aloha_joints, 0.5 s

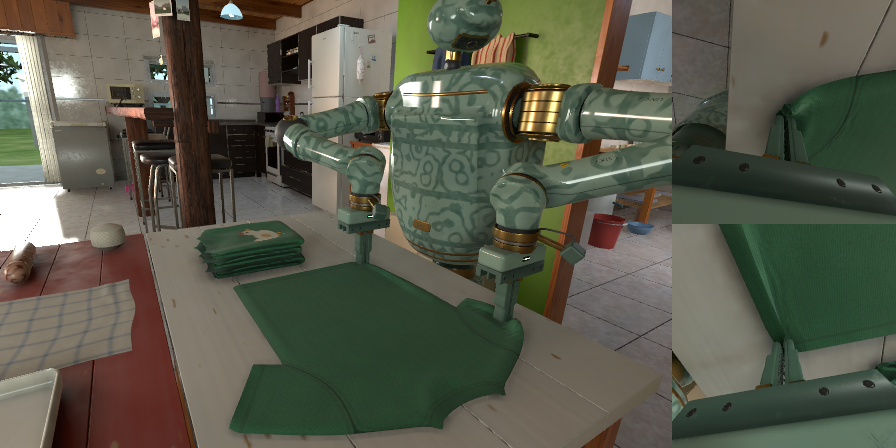R joints 90 9 -102 108 105 -96 45, 366 19 15, 0 0 -100, 100 -8 0, 4. L joints 105 84 -123 137 92 -84 -13, 315 341 15, 0 1 -100, 100 -7 0, 4. Torso joints 263. Base. Camera 876 643 338, -55 -79 -29, -82 57 2
[1.825, 1.458, -2.140, 2.392, 1.611, -1.471, -0.219, 0.04, 1.577, 0.161, -1.782, 1.885, 1.834, -1.682, 0.787, 0.04, 0.263, 0.000, 0.000, 0.000]

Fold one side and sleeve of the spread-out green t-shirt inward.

[1.841, 1.454, -2.125, 2.393, 1.655, -1.503, -0.205, 0.02, 1.571, 0.173, -1.767, 1.869, 1.861, -1.675, 0.757, 0.01, 0.263, 0.000, 0.000, 0.000]
